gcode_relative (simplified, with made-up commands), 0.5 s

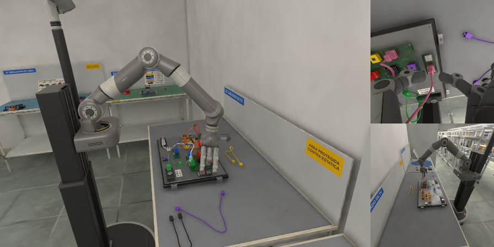R 601 -187 115, -15 -2 -99, -29 -96 6, 25, tips 0 -25 158, 30 124 157, 0 23 160, -30 125 157. Base. Camera 302 -1188 739, 18 92 -36, 98 -21 -6

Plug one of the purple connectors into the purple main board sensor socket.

G91 G1 X2.2 Y-12.7 Z4.2 A-0.3 B-3.0 C-39.6 S25.3
